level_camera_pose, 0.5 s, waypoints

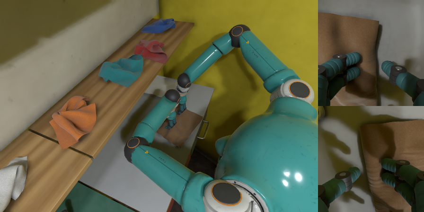R 33 803 757, -21 97 12, 76 24 -61, 29, tips 0 -24 146, 12 22 147, -12 23 147. L -29 804 659, -19 97 18, -76 -26 59, 29, tips 0 24 146, 12 -22 147, -12 -23 146. Base. Camera 1659, -5 71 70, 100 7 0
R508701439479597512576524439029t500500500i500500500m500500500 L493701415481597518424474559029t500500500i500500500m500500500 B500500500

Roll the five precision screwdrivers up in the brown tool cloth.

R506701442479597513576524439029 L490701417481597518424474559029
